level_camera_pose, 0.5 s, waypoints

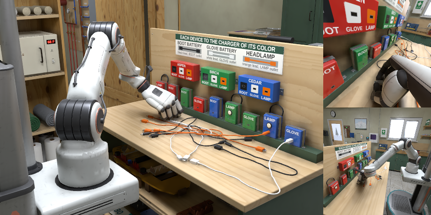R 38 572 1681, 28 90 35, 79 -1 -61, 0, tips 25 50 153, 26 82 155, 9 62 95, -14 58 85, -30 58 77. Base. Camera 570, -1 30 95, 100 2 0
R509643670528590535579499439000t500500500i500500500m500500500r500500500l500500500 B500500500

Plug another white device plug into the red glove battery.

R509643670528590534579499439000t500499501i500501500m500500499r500500498l500500499
